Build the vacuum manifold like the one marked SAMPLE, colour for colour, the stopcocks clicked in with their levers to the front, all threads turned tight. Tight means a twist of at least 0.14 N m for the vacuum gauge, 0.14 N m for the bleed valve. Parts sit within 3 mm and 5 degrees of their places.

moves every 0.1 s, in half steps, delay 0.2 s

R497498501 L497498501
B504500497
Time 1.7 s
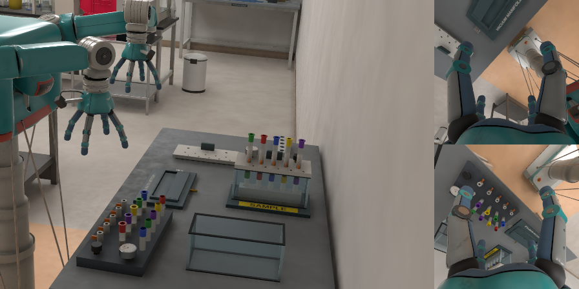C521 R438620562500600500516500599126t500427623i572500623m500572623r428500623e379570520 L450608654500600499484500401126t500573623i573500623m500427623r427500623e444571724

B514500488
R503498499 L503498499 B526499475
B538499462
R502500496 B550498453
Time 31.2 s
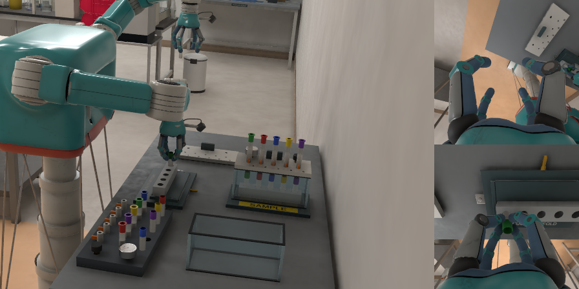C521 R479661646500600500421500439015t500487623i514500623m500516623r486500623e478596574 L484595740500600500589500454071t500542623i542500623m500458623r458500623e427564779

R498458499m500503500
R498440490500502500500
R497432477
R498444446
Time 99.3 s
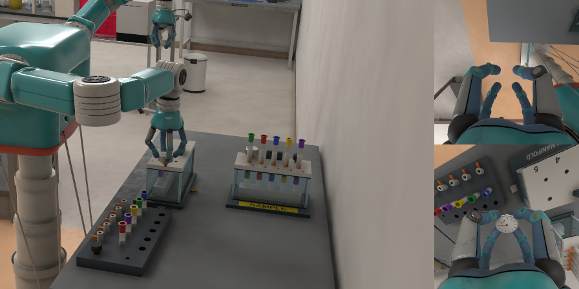C521 R479635589500600500596500529034t500477623i523500623m500525623r476500623e448583524 L462594745500600500563500423033t500523623i523500623m500477623r477500623e403564781

R523480605501482498500
R521482604501480498500
R520486606500480500500
R522488607500480500500
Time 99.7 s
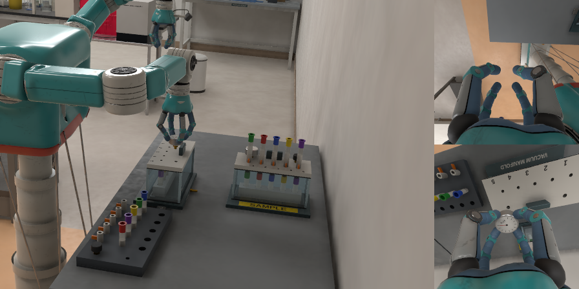C521 R484631612500600500590500543034t500477623i523500623m500525623r476500623e458582544 L462594745500600500563500423033t500523623i523500623m500477623r477500623e403564781

R521504599501482498500
R518528583501482498500
R511540558501486498500
R506538531
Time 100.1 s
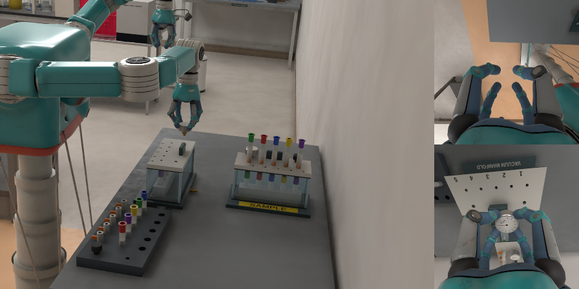C521 R489630635499600500583501556034t500477623i523500623m500525623r476500623e462581567 L462594745500600500563500423033t500523623i523500623m500477623r477500623e403564781

R502526510i482501492m499480491r520501491
Ri482501492m499480491r520501491
Ri482501492m499480491r520501491
Ri482501492m499480491r520501491
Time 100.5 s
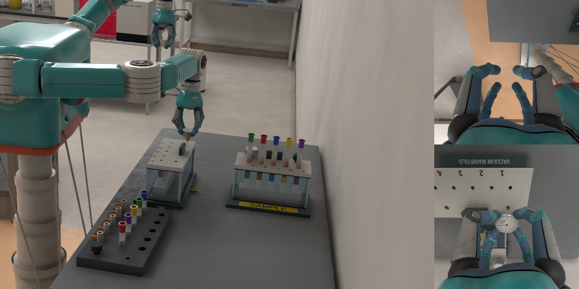C521 R491638643500600500580500561034t500477623i523500623m500525623r476500623e462586576 L462594745500600500563500422033t500523623i523500623m500477623r477500623e403564781

Ri482501492m499480491r520501491
Ri482501492m499480491r520501491
Ri482501492m499480491r520501491
Ri482501492m499480491r520501491
Ri482502492m499480491r520502491
R496498500i482502492m499480491r520502491
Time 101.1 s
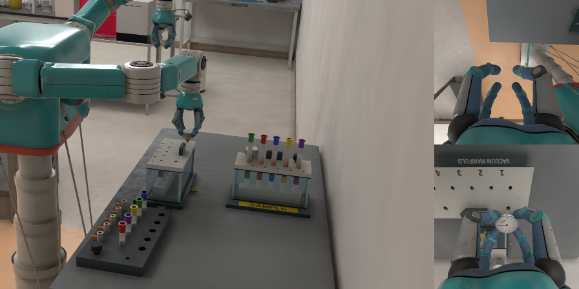C521 R491639643500600500580500561034t500477623i523500623m500525623r476500623e462586576 L462594745500600500563500423033t500523623i523500623m500477623r477500623e403564781

R492500503i482502492m499480491r520502491
R489502506i482502492m499480491r520502491
R489502506i482502492m499480491r520502491
R492504503i482502492m499480491r520502491
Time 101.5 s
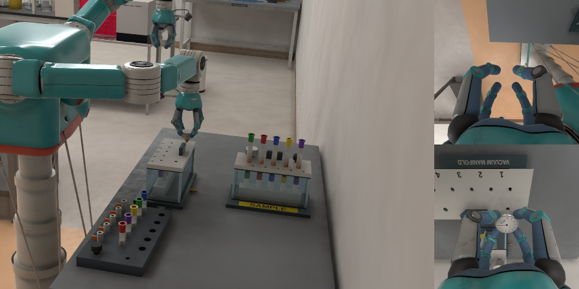C521 R490639643500600500580500560034t500477623i523500623m500525623r476500623e462586576 L462594745500600500563500423033t500523623i523500623m500477623r477500623e403564781

R497508501i482502492m498480491r520502491
R497510501i482502492m498480491r520502491
R498510499i482502492m498480491r520502491
R498508499i482502492m498480491r520502491
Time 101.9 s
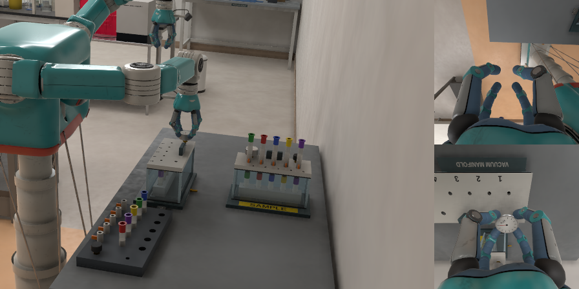C521 R489641644500600500580500561034t500477623i523500623m500525623r476500623e462587576 L462594745500600500563500423033t500523623i523500623m500477623r477500623e403564781

R498508499i482502492m498480491r520502491
Ri482502492m498480491r520502491
R498496499i482502492m498480491r520502491
Ri482502492m498480491r520502491
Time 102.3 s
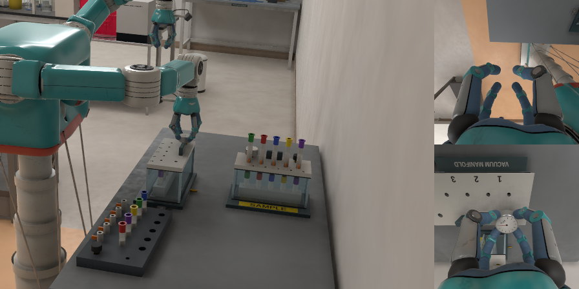C521 R489643644500600500580500561034t500477623i523500623m500525623r476500623e462588576 L462594745500600500563500423033t500523623i523500623m500477623r477500623e403564781

Ri482502492m498480491r520502491
Ri482502492m498480491r520502491
Ri482502492m498480491r520502491
Ri482502492m498480491r520502491
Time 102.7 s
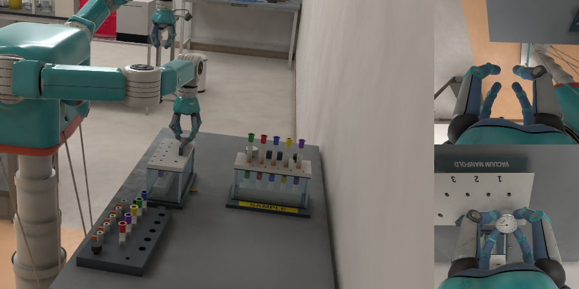C521 R489643644500600500580500561034t500477623i523500623m500525623r476500623e462588576 L462594745500600500563500423033t500523623i523500623m500477623r477500623e403564781

R497498501500502500500i482502492m498480491r520502491
R497498501499514502500i482502492m498480491r520502491
R498500499499530502500i482502492m498480491r520502491
R498500499500562500500i482502492m498480491r520502491
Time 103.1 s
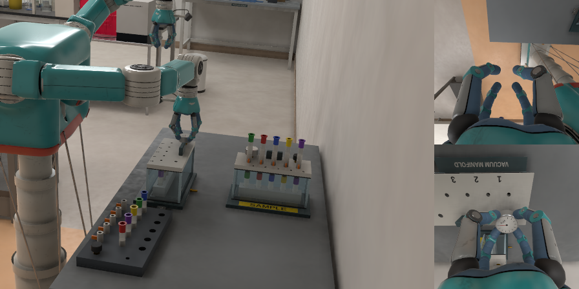C521 R489643644500600500581500559034t500477623i523500623m500525623r476500623e462588576 L462594745500600500563500423033t500523623i523500623m500477623r477500623e403564781

R498500499501592498500i482502492m498480491r520502491
R498500499500606500500i482502492m498480491r520502491
R498500499500608500500i482502492m498480491r520502491
R498500499500608500500i482502492m498480491r520502491
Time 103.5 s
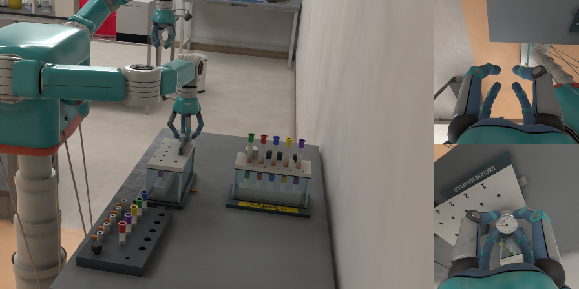C521 R489643644500600500599500512034t500477623i523500623m500525623r476500623e462588576 L462594745500600500563500422033t500523623i523500623m500477623r477500623e403564781

R498500499500608500500t500512495i482503492m498480491r520502491
R498500499500608500500i482503492m498480491r520502491
R498500499501608498500i482503492m498480491r520503491
R496500498501608498500i482503492m498480491r520503491
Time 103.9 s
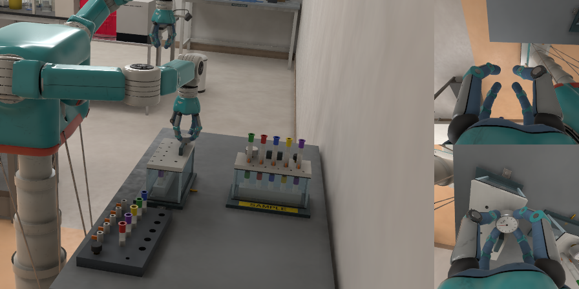C521 R489643644500600500578500437034t500477623i523500623m500525623r476500623e462588576 L462594745500600500563500422033t500523623i523500623m500477623r477500623e403564781

R496500498500608500500i482503492m498480491r520503491
R496500498500608500500i481503492m498480491r519503491
R498500499500608500500i481503492m498480491r519503491
R496500498500608500500i481503492m498480491r519503492
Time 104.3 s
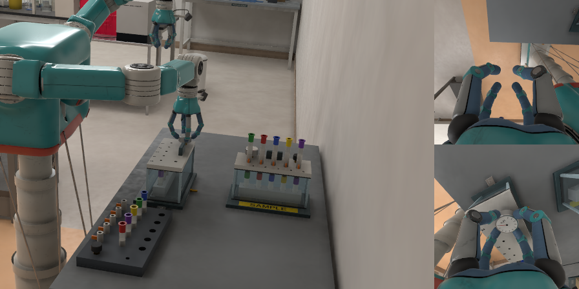C521 R489643644500600500510500400034t500477623i524500623m500525623r476500623e462587576 L462594745500600500563500423033t500523623i523500623m500477623r477500623e403564781

R496500498500608500500i481503492m498480491r519503492
R496500498501610498500i481503492m498480491r519503492e501508498
R498500499501610498500i481503492m498480491r519503492
R498500499500608500500i481503492m498480491r519503492
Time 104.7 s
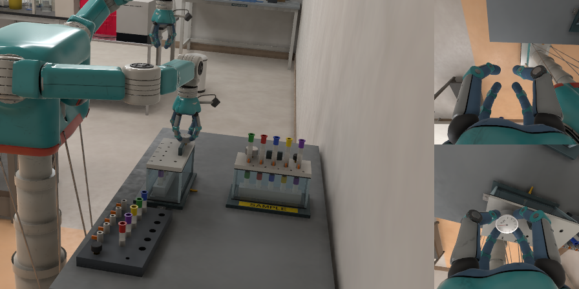C521 R489643644500600500436500423034t500477623i524500623m500525623r476500623e462587576 L462594745500600500563500423033t500523623i523500623m500477623r477500623e403564781

R497500501500608500500i482503492m498480491r519503491
R497500501500608500500i482503492m498480491r519503491
R497500501500608500500i482503492m498480491r519503491
R497500501500608500500i482503492m498480491r519503492
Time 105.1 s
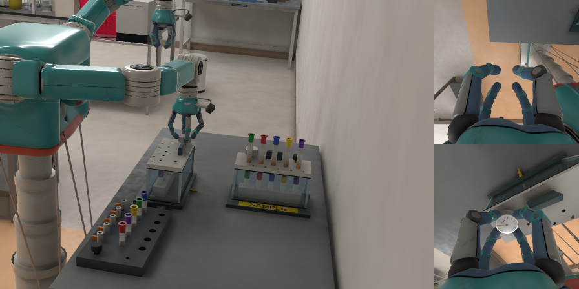C521 R489643644500600500400500493034t500477623i524500623m500525623r476500623e462588576 L462594745500600500563500423033t500523623i523500623m500477623r477500623e403564781

R497500501500608500500i482503492m498480491r519503492
R497500501500608500500i481503492m498480491r519503492
R497500501501608498500i482503492m498480491r519503492
R499500502501608498500i482503492m498480491r519503491
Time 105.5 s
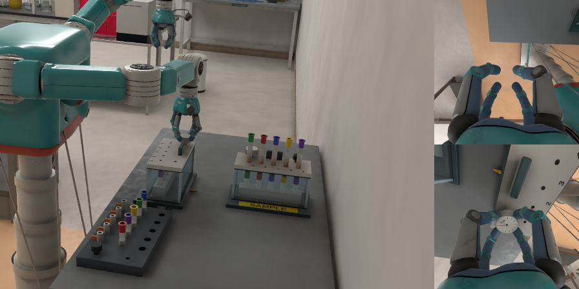C521 R489643644500600500425500566034t500477623i524500623m500525623r476500623e462588576 L462594745500600500563500422033t500523623i523500623m500477623r477500623e403564781

R499500502500602500500i482503492m498480491r519503491
R499500502500564500500i482503492m498480491r519503491
R499500502500524500500i482503492m498480491r519503491
Ri482503492m498480491r519503492
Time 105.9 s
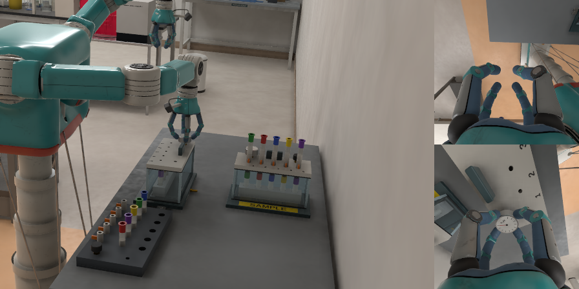C521 R489643644499600500489500599034t500477623i524500623m500525623r476500623e462587576 L462594745500600500563500422033t500523623i523500623m500477623r477500623e403564781

Ri482503492m498480491r519503492
R500498500500500500500i482503491m498480491r519503491
Ri482503492m498480491r519503492
Ri482503492m498480491r519503491
Ri482503492m498480491r519503491
Ri482503492m498480491r519503491
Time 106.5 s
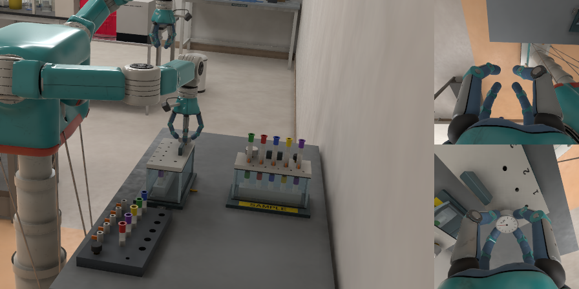C521 R489643644499600500494500600034t500477623i524500623m500525623r476500623e462587576 L462594745500600500563500423033t500523623i523500623m500477623r477500623e403564781

Ri482503492m498480491r519503491
Ri482503492m498480491r519503492
Ri482503492m498480491r519503492
Rt500512495i482503493m498481492r518502492
Rt500506498i491501497m499491497r509501497
R499500502500498500500t500499500i500500501m500500501r500500501
R499500502500494500500t500498500i501500500m500501500r498500500
R497500501500494500500t500497500i503500500m500503500r497500500
R497502501500490500500t500497499i503500499m500504499r497500499
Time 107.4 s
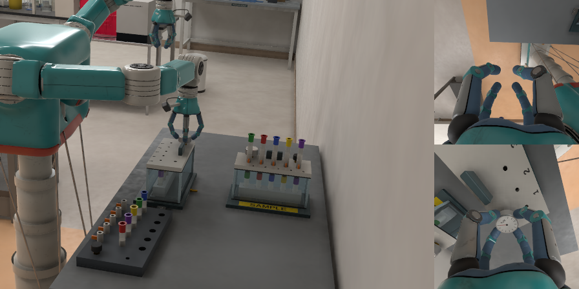C521 R489643644499600500493500600036t500476623i524500623m500525623r475500623e462587576 L462594745500600500563500422033t500523623i523500623m500477623r477500623e403564781

R497500501500484500500t500497500i503500500r497500500
R497498501500458500500t500497500i503500500m500502500
R497498501500424500500
R498498499500400500500i502500500r499500500
